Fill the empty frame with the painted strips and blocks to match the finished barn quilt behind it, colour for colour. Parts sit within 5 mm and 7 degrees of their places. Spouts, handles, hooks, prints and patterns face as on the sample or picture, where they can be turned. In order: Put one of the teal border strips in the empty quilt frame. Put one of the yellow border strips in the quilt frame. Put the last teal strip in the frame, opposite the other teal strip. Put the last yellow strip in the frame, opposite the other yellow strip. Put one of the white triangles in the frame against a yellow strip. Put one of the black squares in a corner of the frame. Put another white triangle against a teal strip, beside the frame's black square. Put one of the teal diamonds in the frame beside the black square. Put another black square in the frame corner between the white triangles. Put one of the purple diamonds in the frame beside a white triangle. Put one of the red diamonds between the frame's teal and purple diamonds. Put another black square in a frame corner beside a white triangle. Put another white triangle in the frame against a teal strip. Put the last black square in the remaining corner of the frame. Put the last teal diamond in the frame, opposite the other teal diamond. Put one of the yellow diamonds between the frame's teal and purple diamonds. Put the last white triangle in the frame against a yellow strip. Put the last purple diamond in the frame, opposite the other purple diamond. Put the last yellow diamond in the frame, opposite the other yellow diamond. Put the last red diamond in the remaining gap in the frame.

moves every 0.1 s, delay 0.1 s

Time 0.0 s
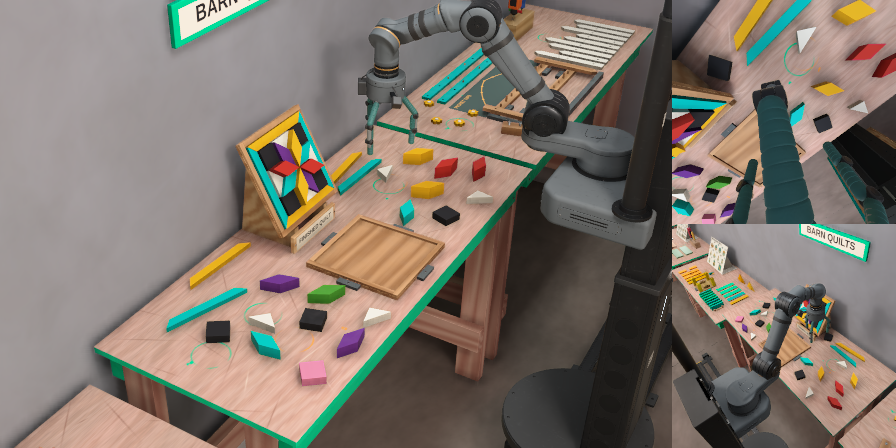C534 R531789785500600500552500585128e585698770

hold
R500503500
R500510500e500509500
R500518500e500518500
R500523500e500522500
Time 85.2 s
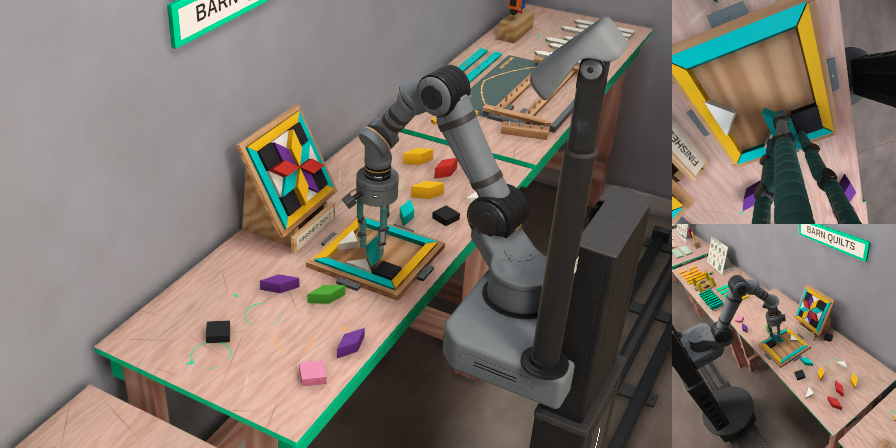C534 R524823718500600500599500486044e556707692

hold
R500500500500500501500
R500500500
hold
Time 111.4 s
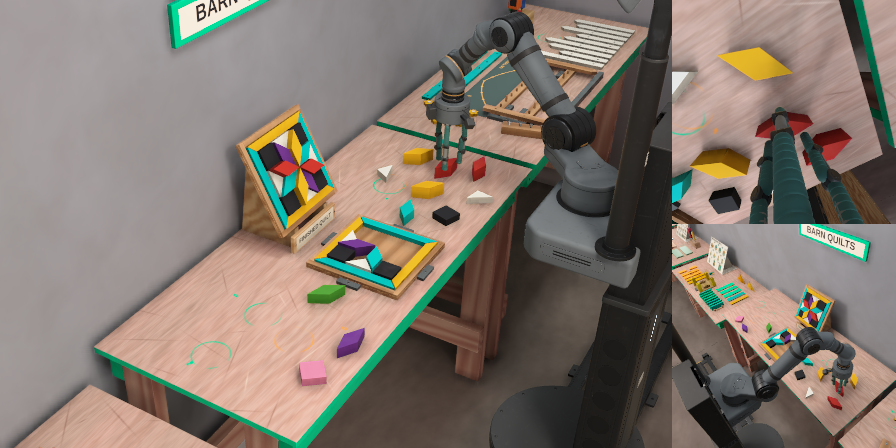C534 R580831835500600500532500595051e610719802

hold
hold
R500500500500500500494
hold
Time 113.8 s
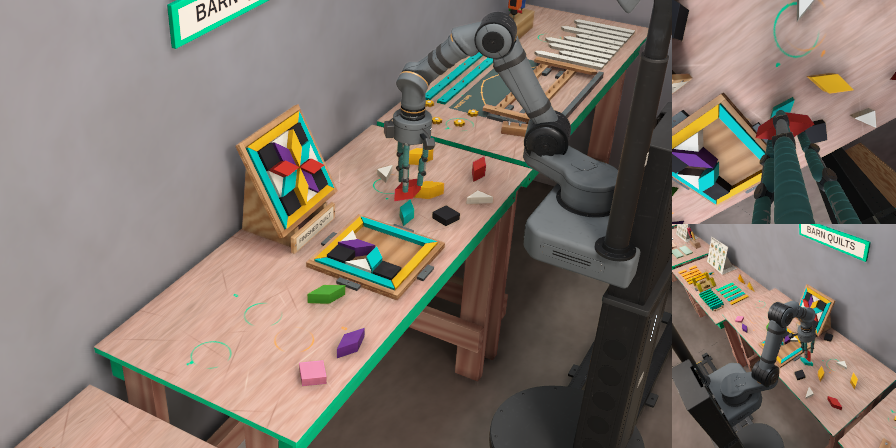C534 R547815776500600501536499593044e593706764

R473500451e481507477
R473500452
R473500452499501501500
R473500451
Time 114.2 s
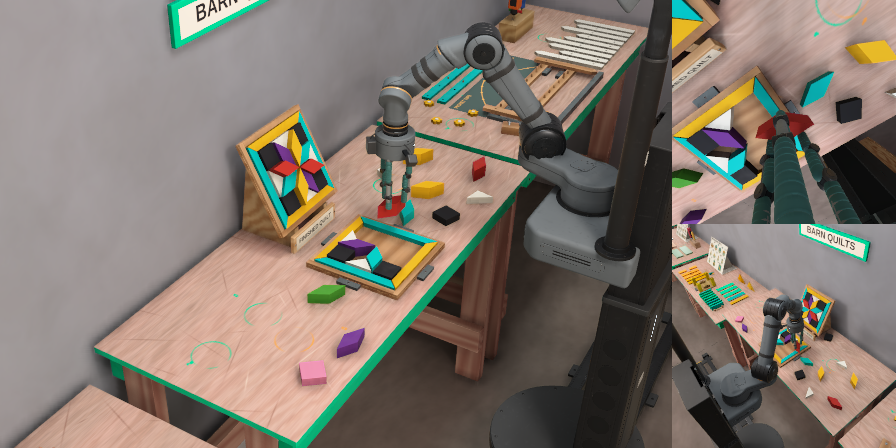C534 R535815755501600500537499593044e584708753

R473500452500501500500
R474501454500501500500
R476503457
R479506464
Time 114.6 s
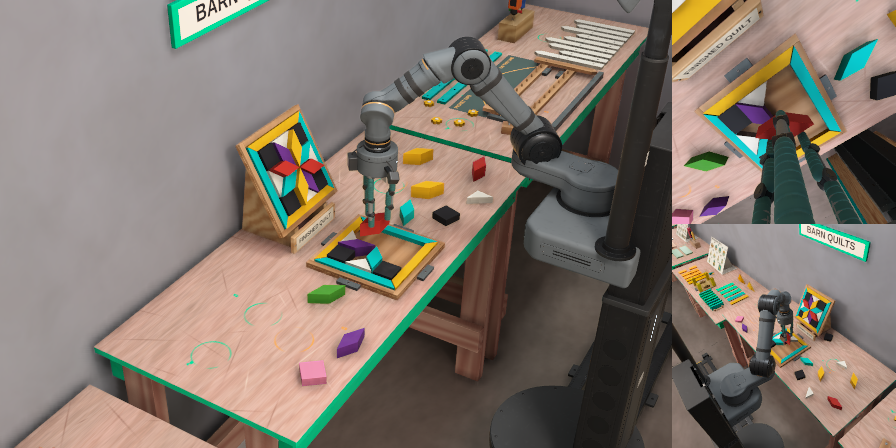C534 R523815734501600500539499592044e574712741

R484508472500501501500
R491508484
R496507493
R499504498
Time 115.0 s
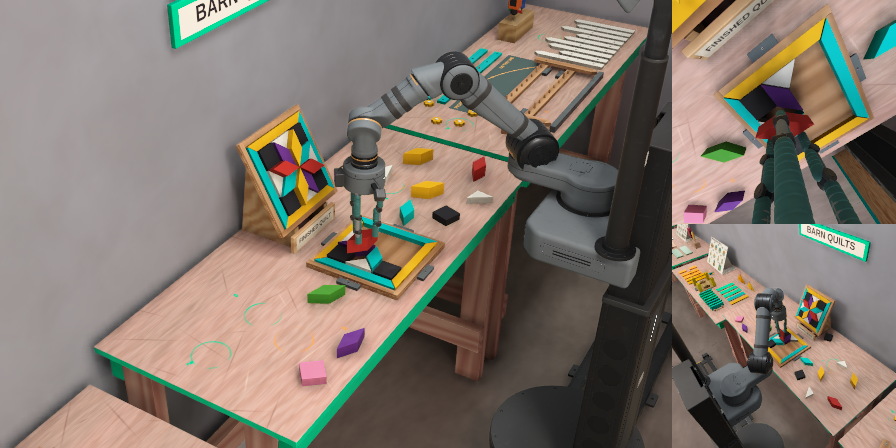C534 R516818722501600501540499592044e567717732

R500502499
hold
R500500500
hold
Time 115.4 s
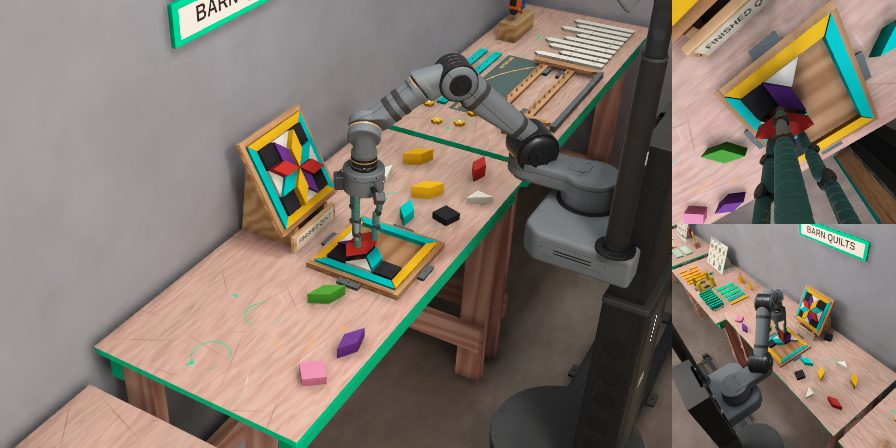C534 R516819721500600500540500592044e567718732

R500502502
R500504503
R500505503
R500505502
R500505501
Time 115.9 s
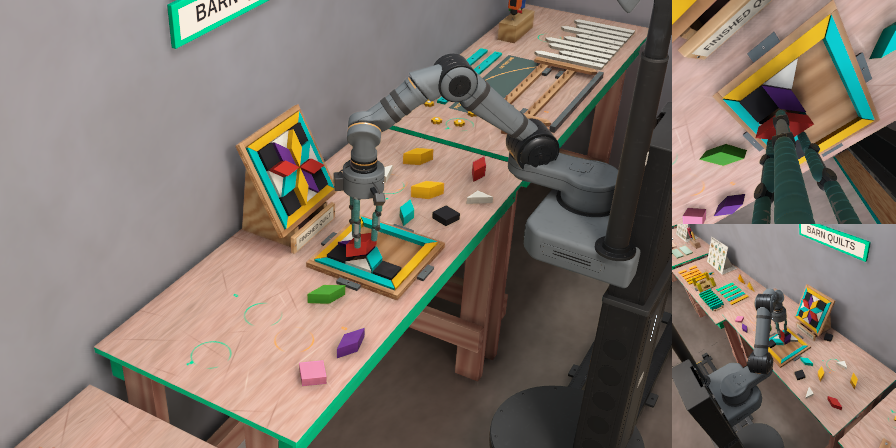C534 R516820722500600500540500592044e566718732

R500505500
R500506500
R500506500
R500505500
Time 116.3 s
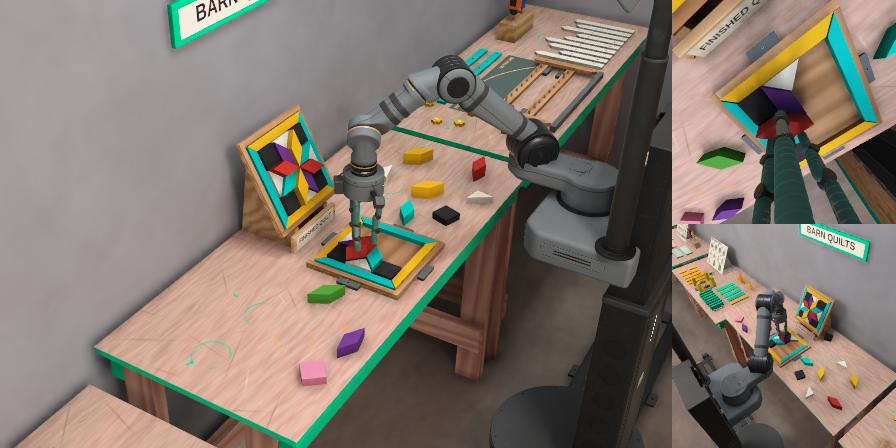C534 R516823722500600500540500592044e566719732

R500505500
R500506500
R500506500
R500506500
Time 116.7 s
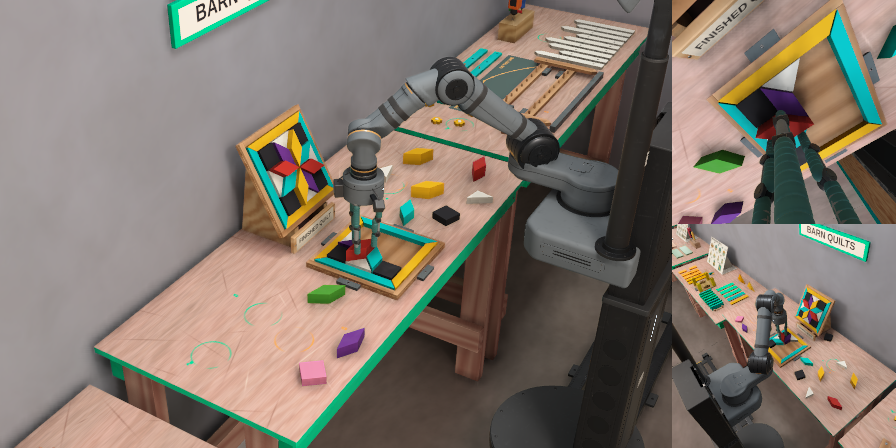C534 R516825722500600500540500592044e565720732

R500505500
R500505500
R500505500
hold
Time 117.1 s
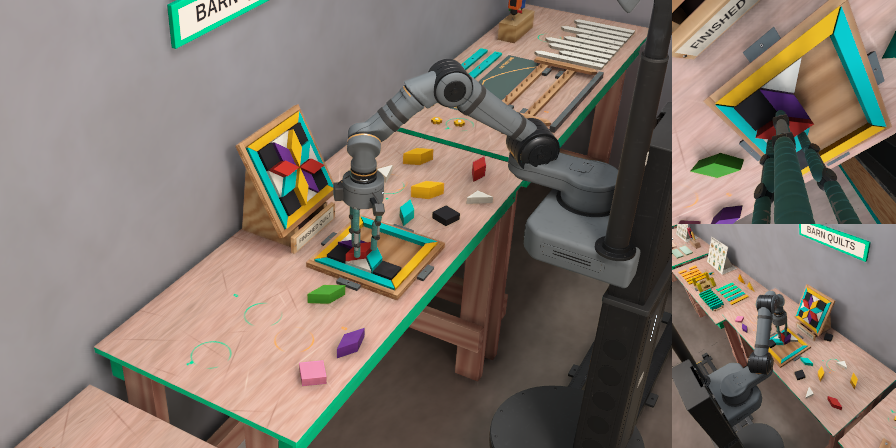C534 R516828722500600500540500592044e564721732

R500501500
hold
hold
R500501500500500500510
R500501500500500500507
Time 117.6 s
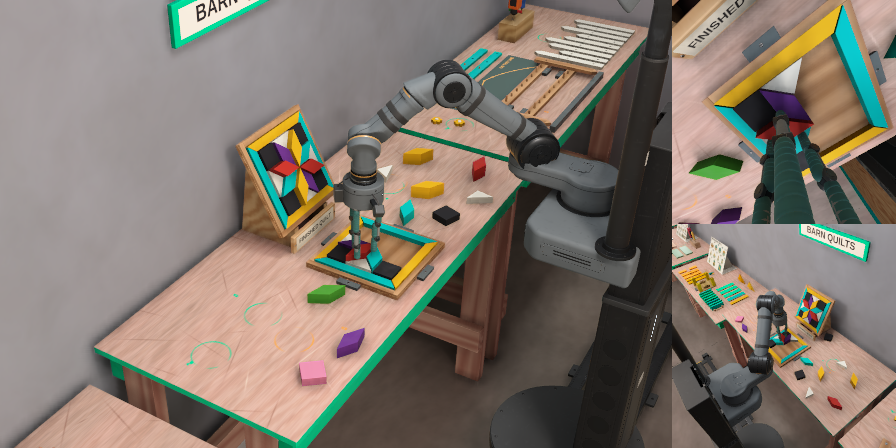C534 R516829722500600500540500592044e564722732

hold
hold
hold
hold
R500494500
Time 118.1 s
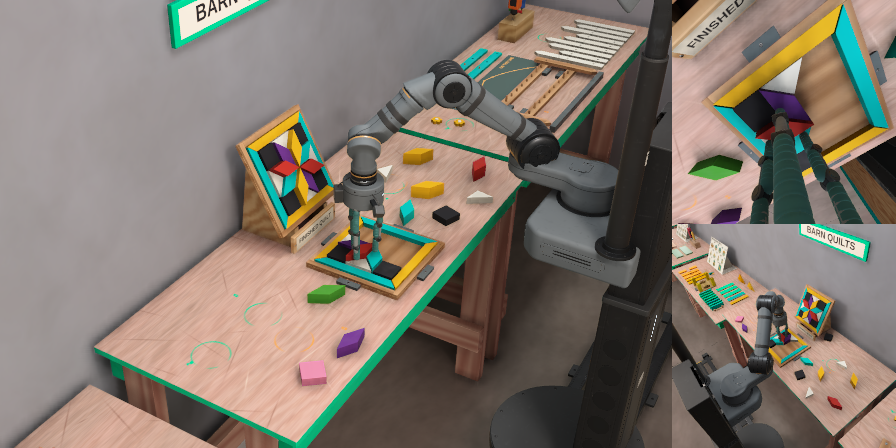C534 R516829722500600500540500592051e564722732

R500488501
R500484508500499501500
R500484519501498503466
R500489534502497505500
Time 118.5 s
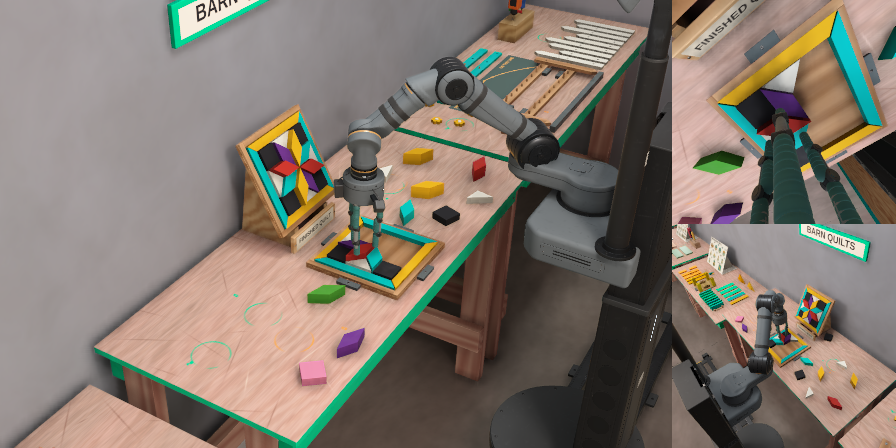C534 R516824723499600500539500592051e566719733

R498494546502495507500
R498499553502494508500
R499502556503493509500
R499503556503493509500
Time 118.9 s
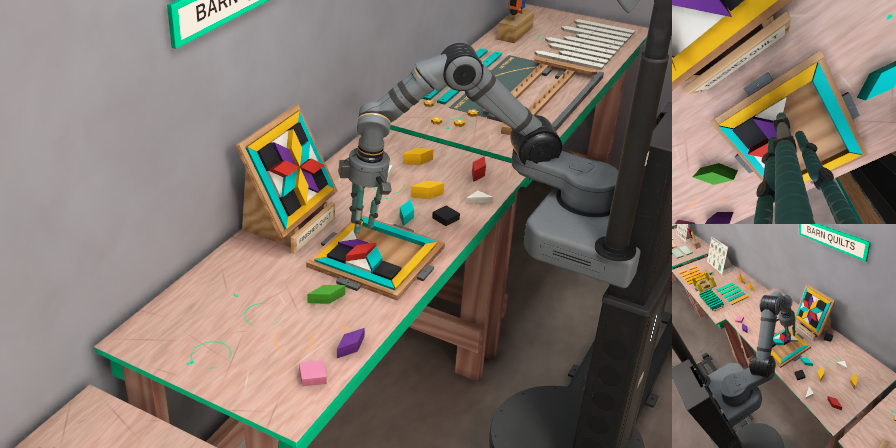C534 R516822741490599503533501594032e572715744

R499503556503493509500
R498503556502494509500
R497503556502494509500
R494504555502492509500
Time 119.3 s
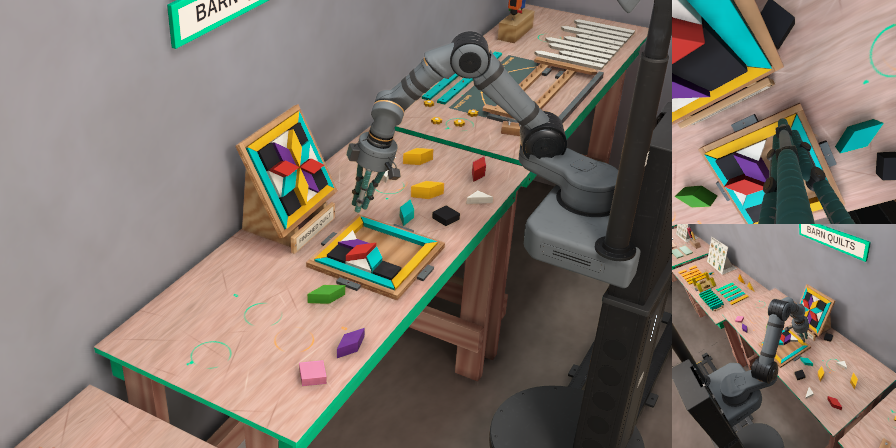C534 R515823765476597505523501597017e579714758

R489504554502491510500
R480505551501490511500
R471505547501488512500
R461506538500486511500
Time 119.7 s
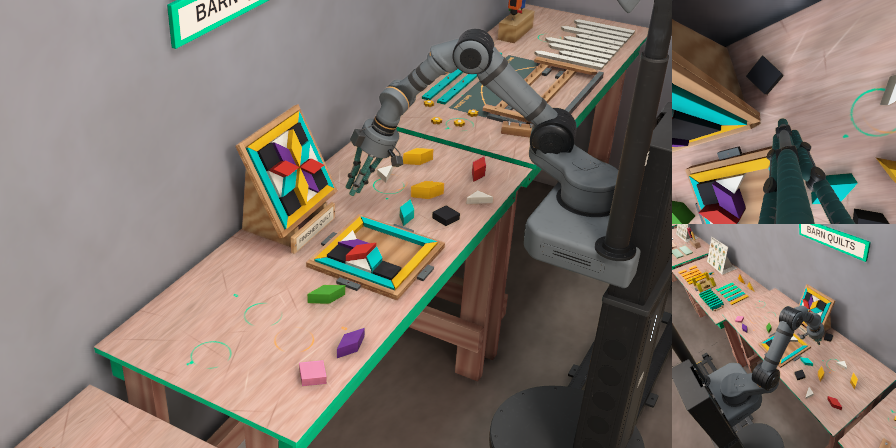C534 R510825789462592502510502599017e583720774

R454506529500485511500
R449506518499485510500
R450505511499487509500
R456504505499489508500
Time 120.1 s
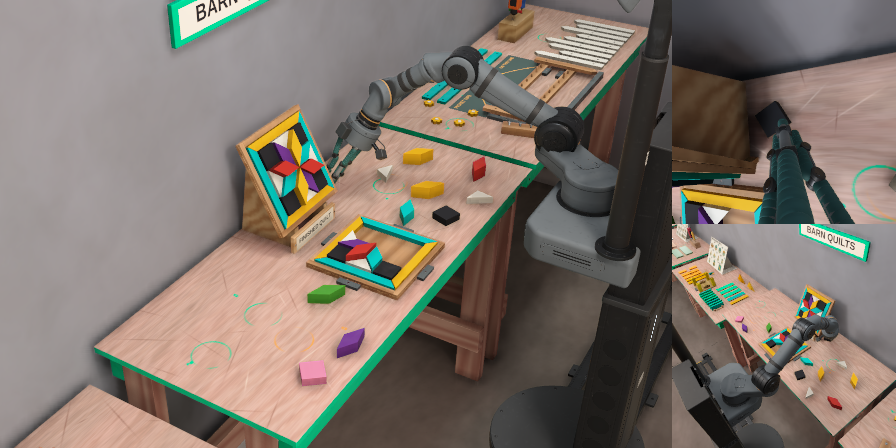C534 R492828802449586492489502599017e578738787

R464504502499491506500
R475502500500494504500
R484501499500497503500
hold
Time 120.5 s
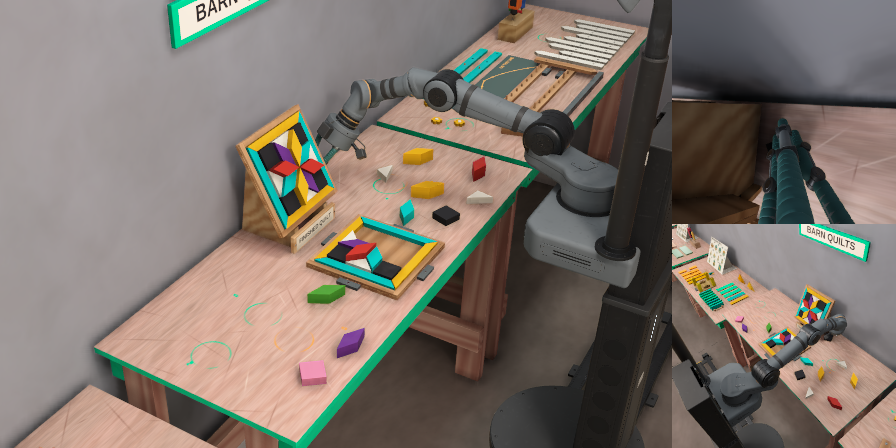C534 R477829804445582484475502597017e568754789

R498500500
hold
hold
hold
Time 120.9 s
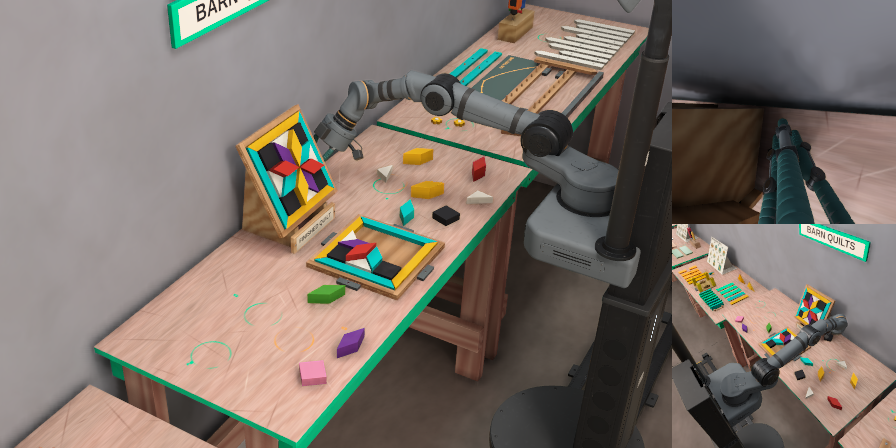C534 R475829804443581483474502597017e567756789

hold
R500502499500499500500
R499505498
R498509498
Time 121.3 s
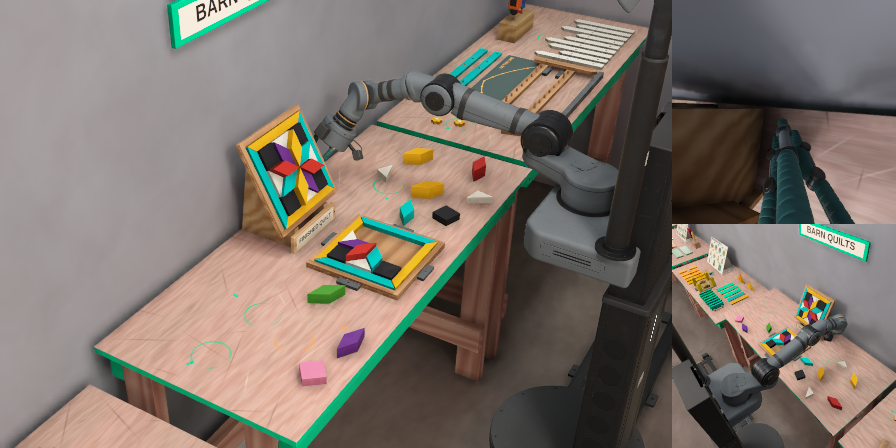C534 R475830804443581483474502597017e567756789

R499512498
R500512499
R501510499
R504505499
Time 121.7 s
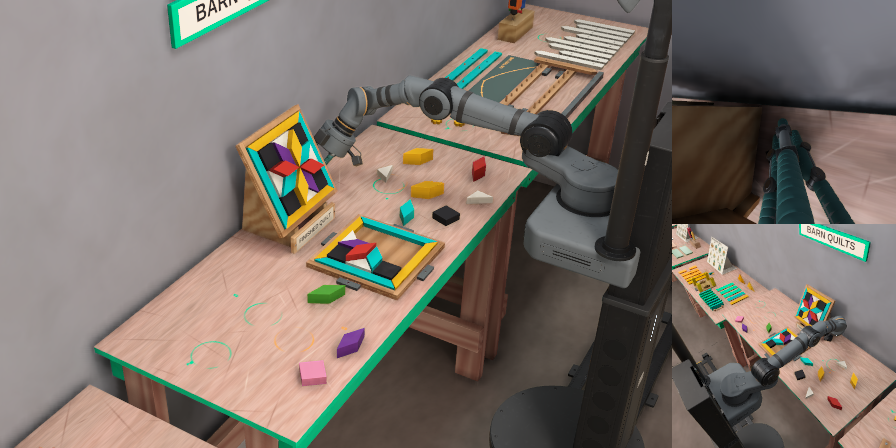C534 R475834803444581483474502596017e567759789

R509502496
R515500495
R520500492
R522500492
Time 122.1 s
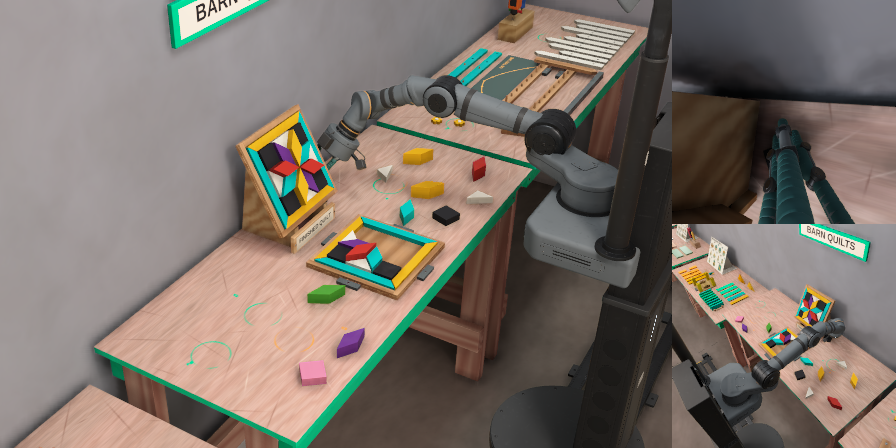C534 R478836802443581483474502596017e570756790

R522500491
R522500490
R521500490
R521500491
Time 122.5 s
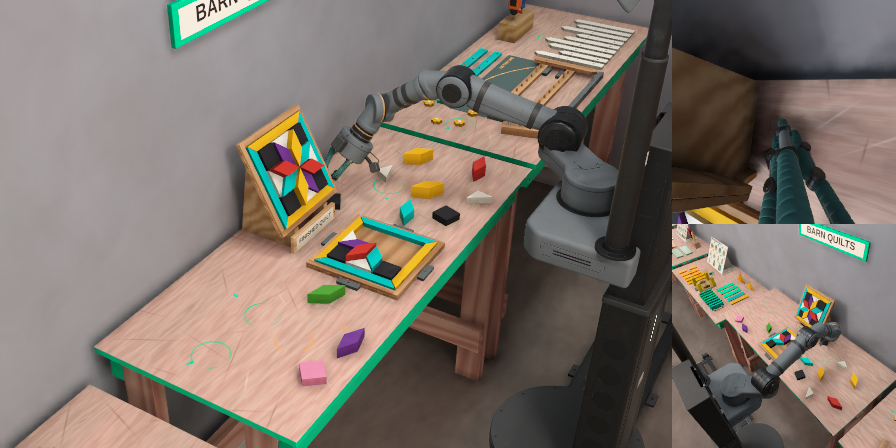C534 R488836798443581483474501597017e578749789

R520500492
R518501492
R516501493
R513500494
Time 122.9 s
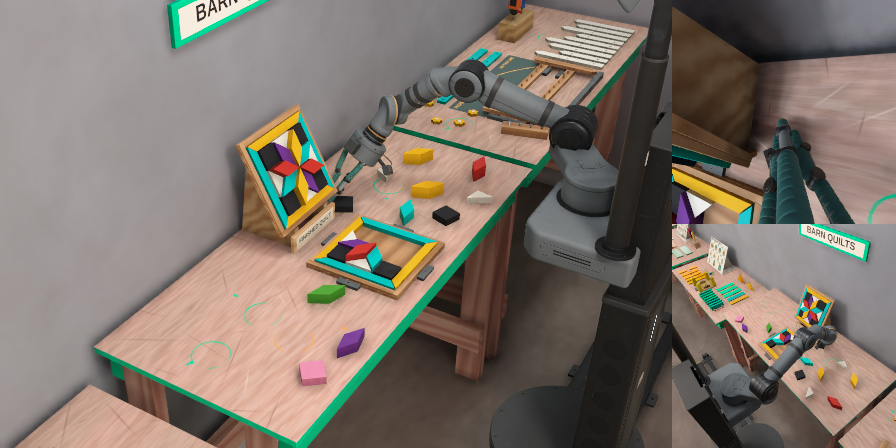C534 R496836794443581483474501597017e585745788

R510500496
R506500497
R504500498
R501495500
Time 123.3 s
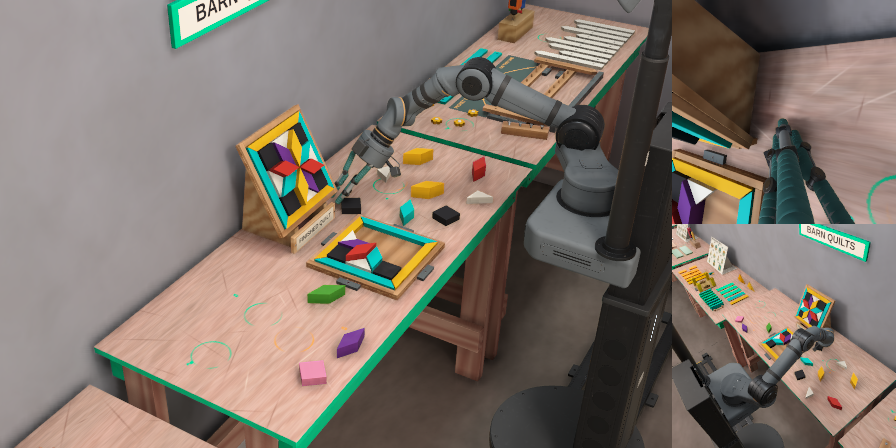C534 R501836792443581483474502596017e589744787

R500490501
R500488500500501499500
R501488500500503498540
R503491500501506495540
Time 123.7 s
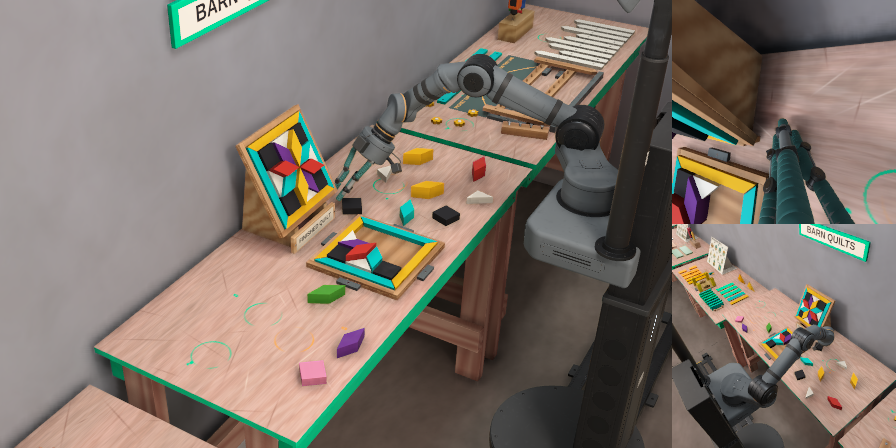C534 R501832792444581483474502597017e589741787

R506495500502509493540
R508498499502512490540
R509498499502513489540
R509497499501514489539
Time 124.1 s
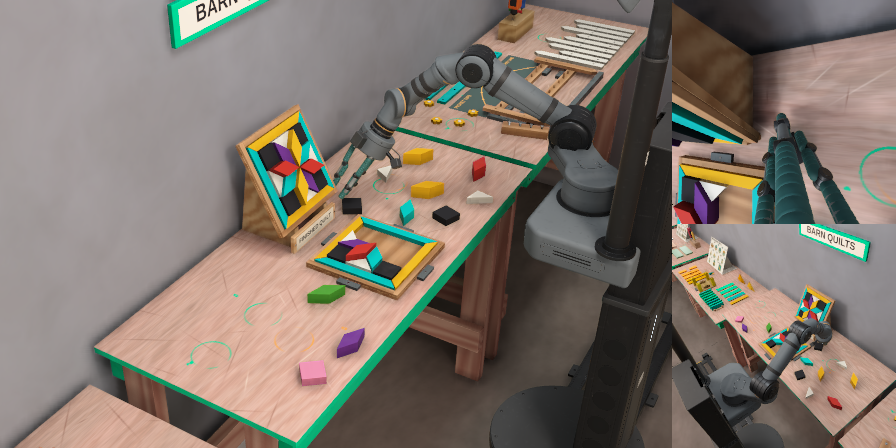C534 R504829792450586491487502599039e586732783

R510498499501514488500
R511499498500514488500e485490486
R510500497500514488500
R510500498499514488500
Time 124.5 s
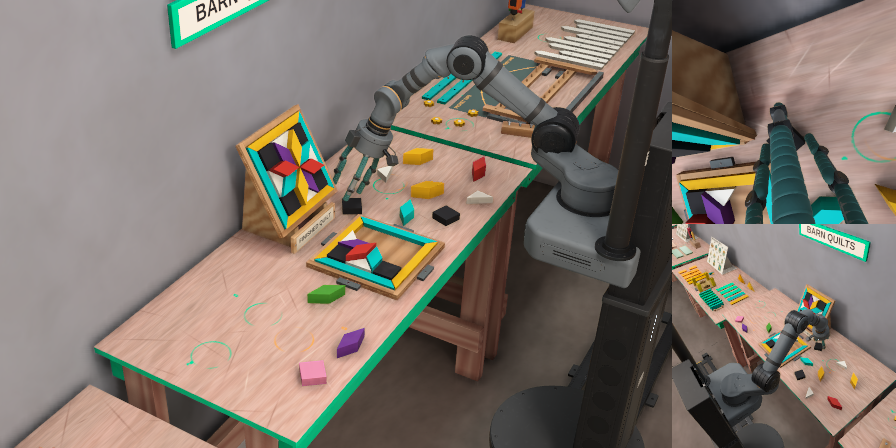C534 R508828791464593501507502600075e580725777

R509502496499514488500
R508503495498514488500
R508503494498513489500
R508503494497512490500
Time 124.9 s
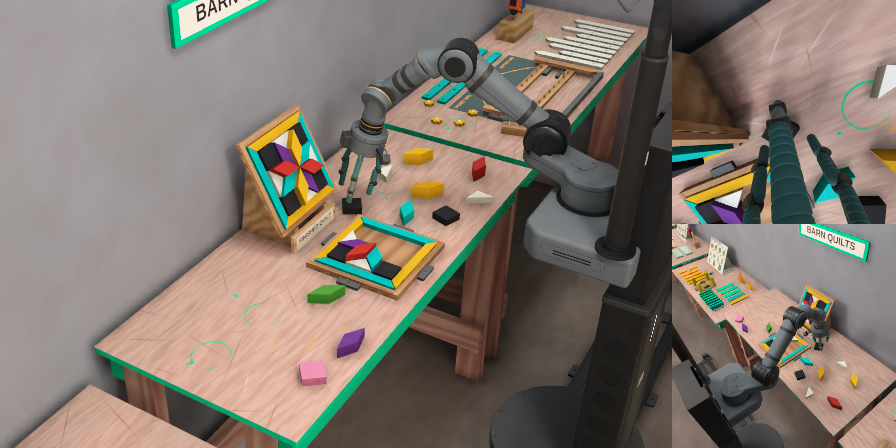C534 R512829790481598504528501596078e573725772

R507502494497512490500
R505502495497510492500
R504502496498507494500
R504501498498505496500
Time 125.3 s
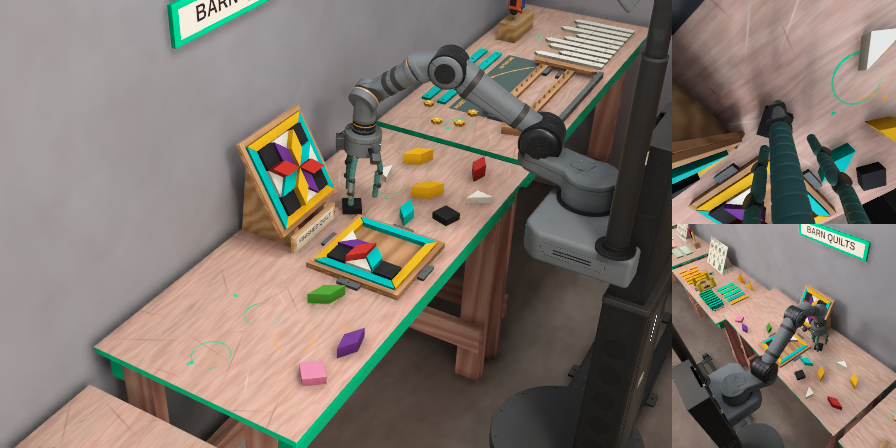C534 R515830788496600502544501590078e568729771

R502500499499503498500
hold
R500501499
hold
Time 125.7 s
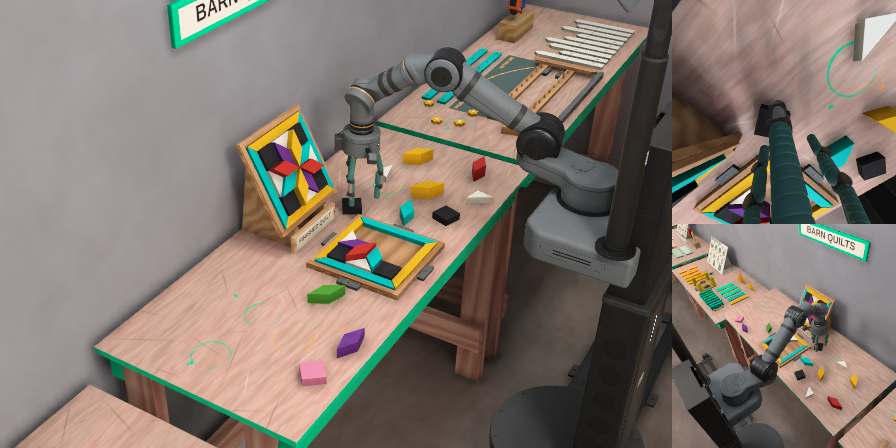C534 R516830787500600500549500587078e566730771

hold
R500503499
R499507499500498499500
R499510499
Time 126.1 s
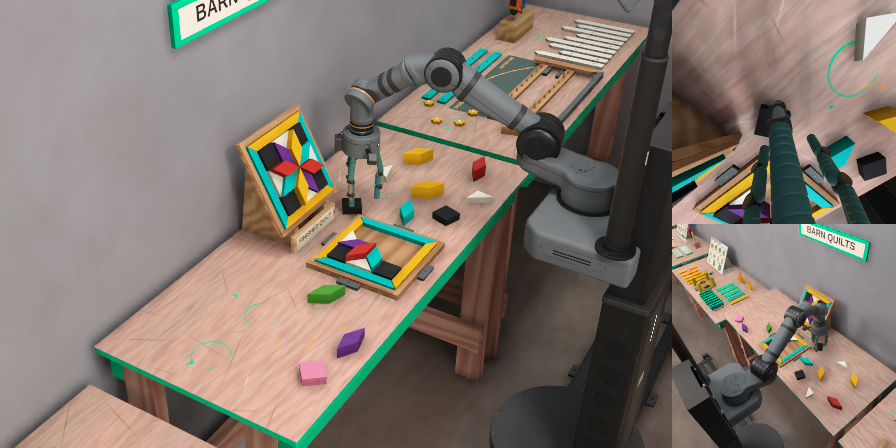C534 R516831787500600500549500587078e566730771

R499511500500499500480
R500508500
R500504500
hold
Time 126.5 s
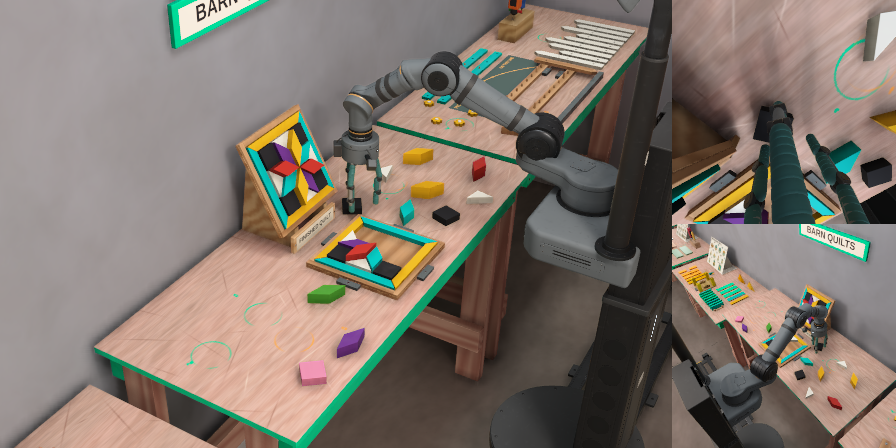C534 R515835787500600500547500588071e565733771

hold
hold
R501495502500500500493
R502489503500500500504
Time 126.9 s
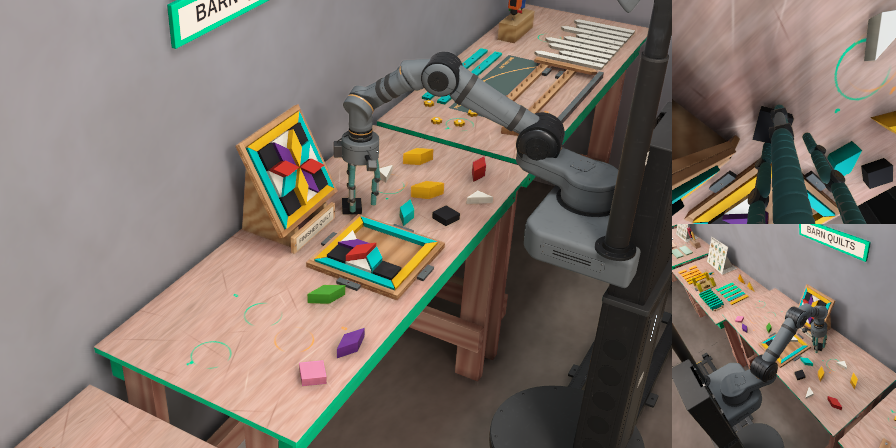C534 R515835787500600500547500588062e565733771

R504482506
R505477507
R505477504500501500500
R504482497500503500500
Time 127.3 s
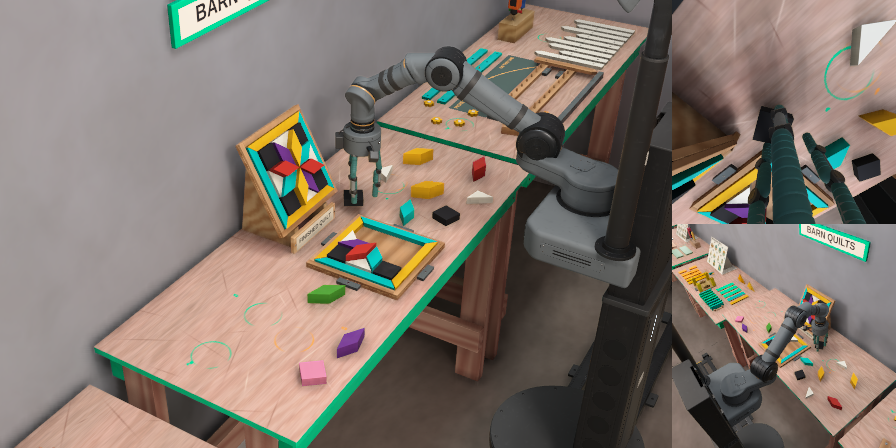C534 R517828789500600500547500588062e567729772

R505487486500507499500
R506491475500511499500
R507494465500514500500
R508496459500516500500
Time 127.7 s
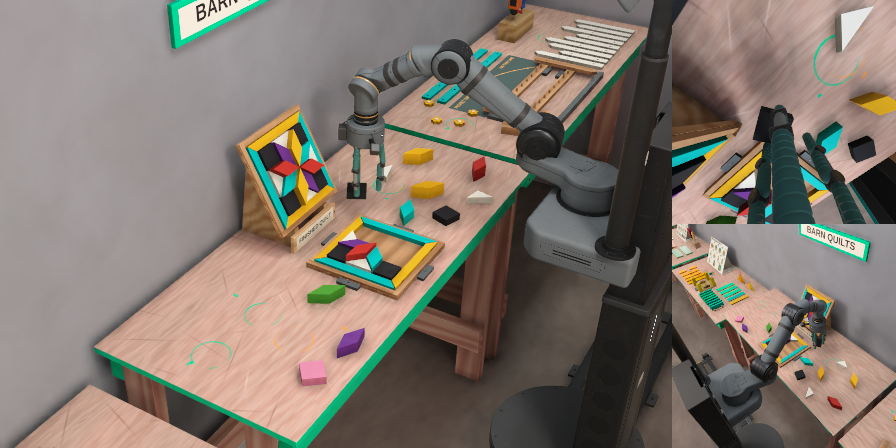C534 R519822784500600500556500583062e570723768

R508498456499517499500
R507500456499517499500
R506502458499517500500
R507504462500516500500
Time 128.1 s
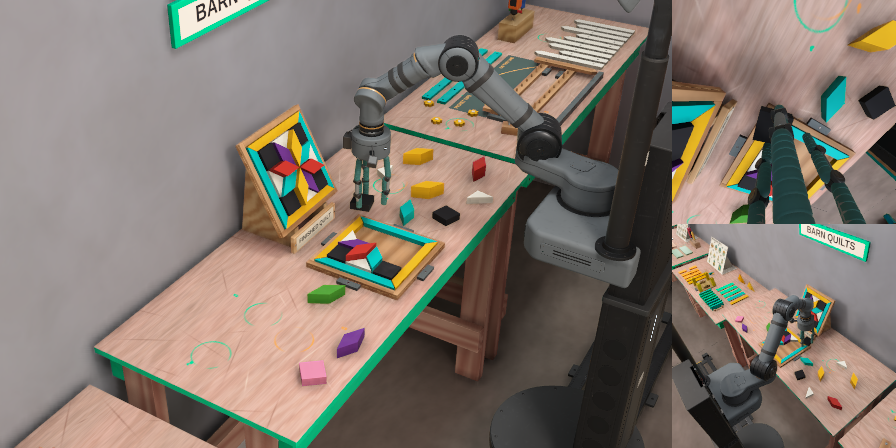C534 R522821765500600500575500567062e572717758

R506507469500512500500
R504509476499509500500
R502509485499506500500
R501508493
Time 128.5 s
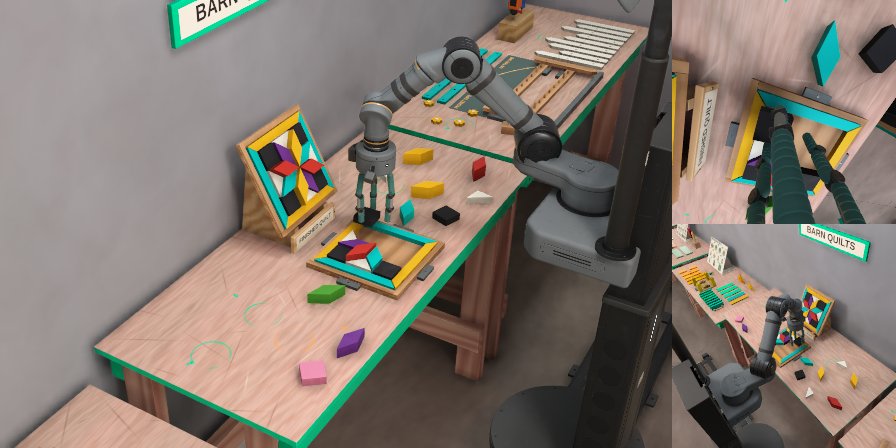C534 R524824751500600500586500551062e572715750

hold
R500501500500500500500
R500500501
hold
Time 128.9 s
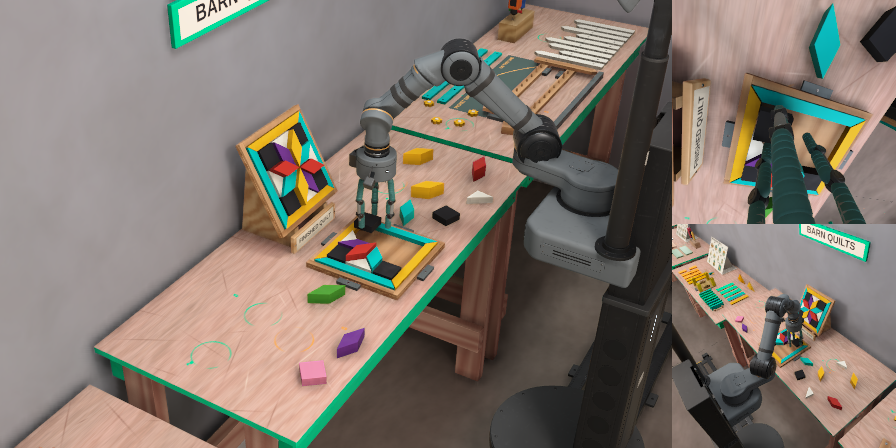C534 R525826750500600500587500549062e571716749

hold
R500502500
R499504500500501500500
R499506500
R500506500
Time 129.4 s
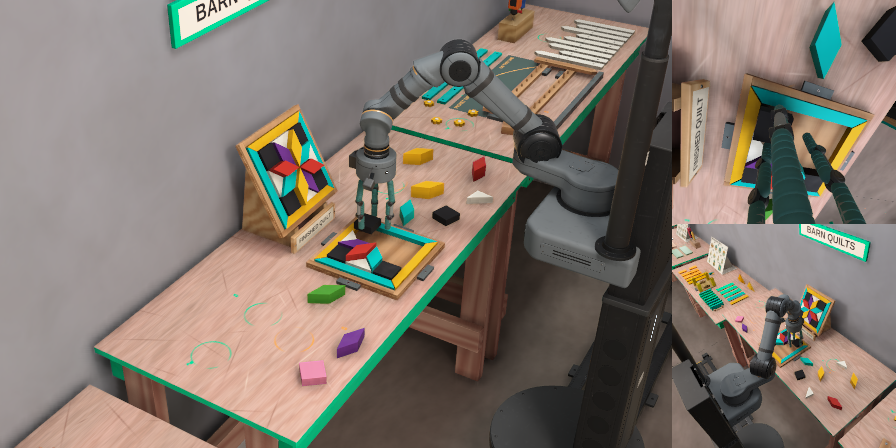C534 R524827750500600500587500549062e571716749

R500505500
R500505500
R500506500
R500506500
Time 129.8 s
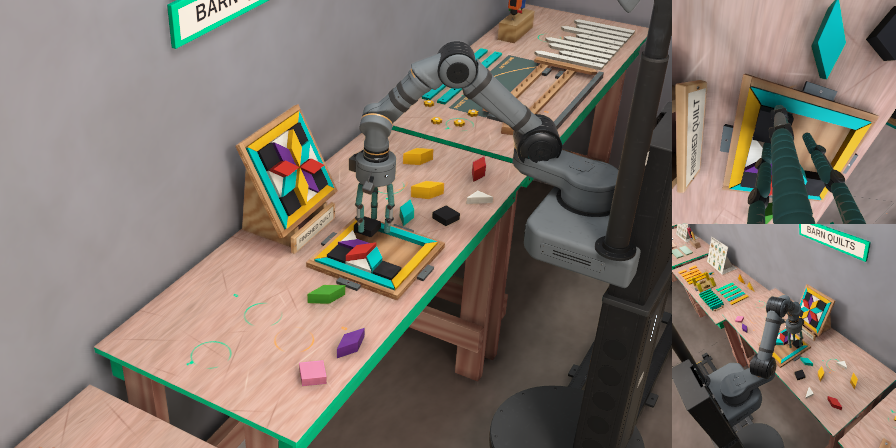C534 R524829750500600500587500548062e570718749

R500505501
R500505501
R500505501
R500505501
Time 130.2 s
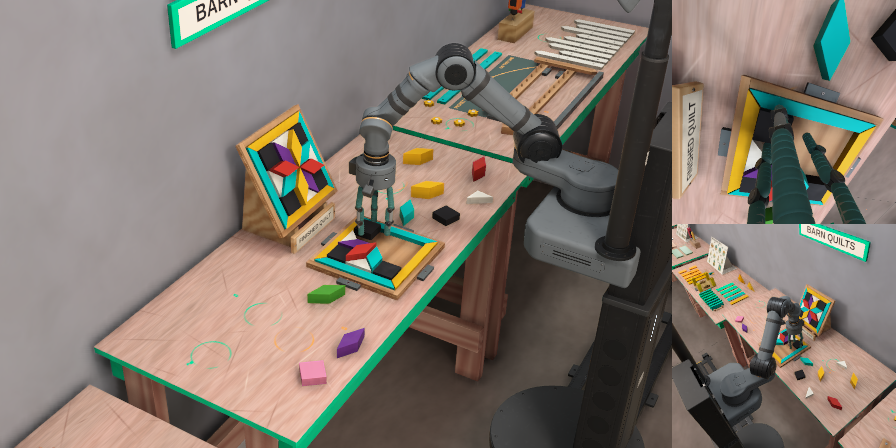C534 R525832750500600500587500548062e569719750

R500503501
hold
R500500500
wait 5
R500500500500500500510
